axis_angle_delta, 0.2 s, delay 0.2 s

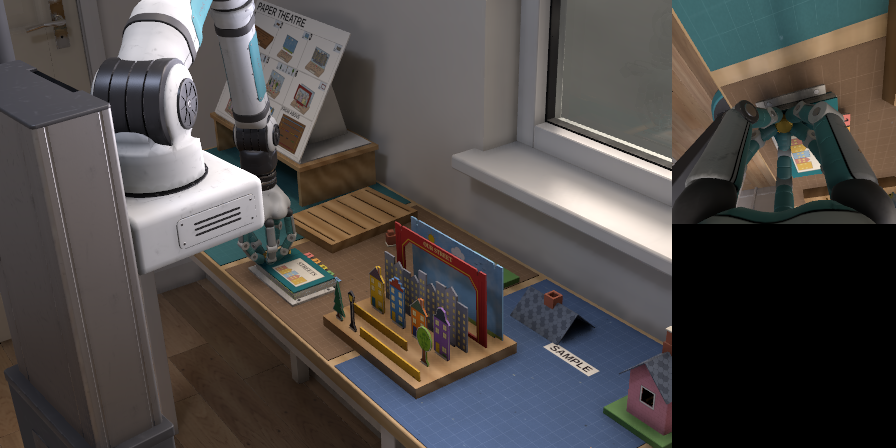R 419 286 36, 0 0 -100, 22 -98 0, 16, tips 0 -17 145, 16 -5 145, 10 13 145, -9 13 145, -15 -5 145. Base. Camera -497 -1113 929, 55 71 -45, 77 -63 -5

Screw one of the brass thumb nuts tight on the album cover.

position: 0.0 0.0 0.1; rotation: 0.00 0.00 -1.00 47.3; gripper: 0.1; thumb: 0.0 0.7 -0.3; index: -1.0 0.2 -0.5; middle: -0.6 -0.8 -0.5; ring: 0.3 -0.9 -0.5; little: 1.0 0.3 -0.5
base: 0.0 0.0 0.0
